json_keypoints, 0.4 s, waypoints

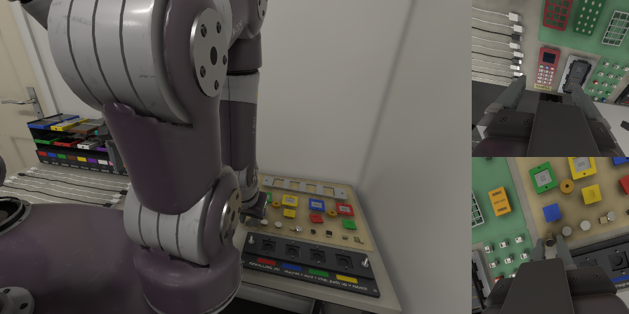R 337 -224 27, 44 -6 -90, -15 -99 -1, 26. L 331 93 144, 0 0 -100, 0 -100 0, 94. Base. Camera -128 -286 438, 88 19 -44, 22 -98 1
{"right": {"points": [284.4, -216.4, 134.5, 340.2, -201.1, 26.9, 333.1, -246.4, 26.6]}, "left": {"points": [331.6, 92.6, 264.3, 331.5, 35.6, 144.3, 331.5, 149.6, 144.3]}, "base": [0.0, 0.0, 0.000]}

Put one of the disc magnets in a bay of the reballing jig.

{"right": {"points": [290.1, -217.9, 127.4, 344.0, -200.4, 19.2, 337.3, -245.7, 18.2]}, "left": {"points": [331.8, 92.4, 263.5, 331.6, 35.5, 143.4, 331.6, 149.5, 143.6]}, "base": [-0.2, -0.1, 0.000]}
